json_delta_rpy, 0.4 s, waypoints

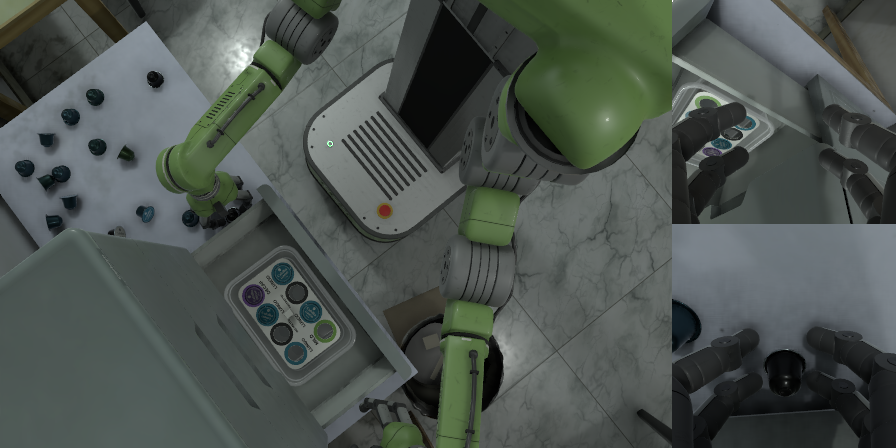R 459 -66 4, 2 19 -98, -99 11 0, 32, tips 18 -24 146, 18 24 147, -18 25 147, -18 -25 147. L 492 423 186, 24 -31 -92, 79 61 0, 53, tips 19 34 146, 18 -35 146, -18 -35 146, -18 35 147. Base. Camera 371 178 1230, -5 -6 -100, -78 63 0

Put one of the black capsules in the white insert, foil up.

{"right": {"position": {"x": 1.8, "y": 16.5, "z": 1.6}, "rotation": {"roll": -2.1, "pitch": 0.3, "yaw": -5.1}, "grip": 0.17, "thumb": {"thumb_x": 0.0, "thumb_y": 5.2, "thumb_z": 0.0}, "index": {"index_x": 0.0, "index_y": -6.3, "index_z": 0.0}, "middle": {"middle_x": 0.0, "middle_y": -6.1, "middle_z": 0.0}, "ring": {"ring_x": 0.0, "ring_y": 6.5, "ring_z": 0.0}}, "left": {"position": {"x": 0.1, "y": 0.0, "z": -0.1}, "rotation": {"roll": 0.1, "pitch": -0.1, "yaw": 0.0}, "thumb": {"thumb_x": 0.0, "thumb_y": 0.2, "thumb_z": 0.0}, "index": {"index_x": 0.0, "index_y": -0.3, "index_z": 0.0}, "middle": {"middle_x": 0.0, "middle_y": -0.3, "middle_z": 0.0}, "ring": {"ring_x": 0.0, "ring_y": 0.1, "ring_z": -0.1}}, "base": {"forward": -0.1, "left": -0.1, "turn_left": 0.0}}
